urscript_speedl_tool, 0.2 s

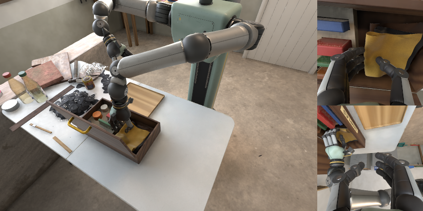R -165 488 683, 52 66 -54, 67 7 74, 26, tips 0 -23 145, 23 21 147, 0 21 147, -23 22 146. L -205 673 467, -11 99 -10, 87 5 -49, 26, tips 0 23 145, 23 -21 146, 0 -21 146, -23 -21 146. Base. Camera 729, -3 74 67, 100 4 0

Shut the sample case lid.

speedl(in_tool([0.000, 0.000, 0.000, 0.00, 0.00, 0.00]), a=5) # right
rq_move(200) # right
set_thumb([0.000, 0.000, 0.000]) # right
set_index([0.000, 0.000, 0.000]) # right
set_middle([0.000, 0.000, 0.000]) # right
set_ring([0.000, 0.000, 0.000]) # right
speedl(in_tool([0.001, -0.003, -0.003, 0.06, 0.00, -0.01]), a=5) # left
rq_move(201) # left
set_thumb([0.000, 0.000, 0.000]) # left
set_index([0.000, 0.000, 0.000]) # left
set_middle([0.000, 0.000, 0.000]) # left
set_ring([0.000, 0.000, 0.000]) # left
set_base([0.000, 0.000, 0.00])
